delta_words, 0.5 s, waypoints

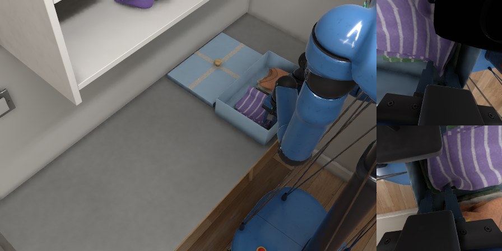R 418 1256 1095, -20 98 -8, -76 -10 64, 24. L 345 1271 1011, -8 99 7, 76 11 -64, 24. Base. Camera 1333, 1 79 61, 100 -1 0

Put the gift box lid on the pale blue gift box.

R left 8 up 92 away 21 tipaway 7 cw 1 tipright 4 L left 32 up 104 near 16 tipaway 1 tipleft 1 B500500500
